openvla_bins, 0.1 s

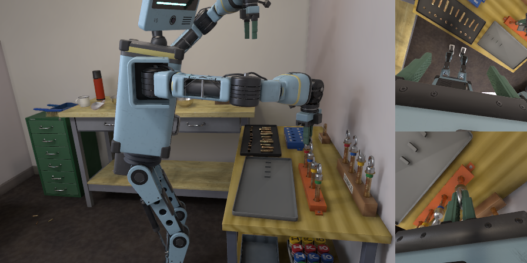R 432 35 1155, 6 95 31, 73 -26 64, 7. L 239 -431 1324, 7 95 32, 10 31 -95, 110. Base. Camera 558, -6 -95 -31

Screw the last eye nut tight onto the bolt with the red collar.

128 128 128 130 169 141 0 128 128 128 128 128 128 255 128 128 128
